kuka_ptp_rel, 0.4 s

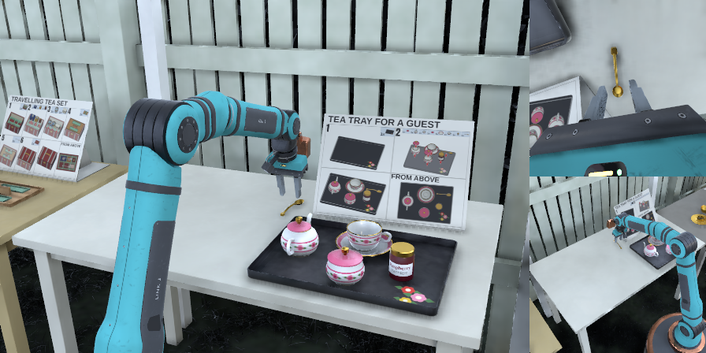R joints -25 18 91 0 59 -1, 789 346 57, 18 9 -98, -44 90 0, 40. Camera -222 -854 720, 57 74 -36, 78 -62 -4

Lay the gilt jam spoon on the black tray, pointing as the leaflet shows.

PTP_REL {A1 0.09, A2 0.06, A3 -0.04, A4 0.02, A5 -0.01, A6 -0.09}
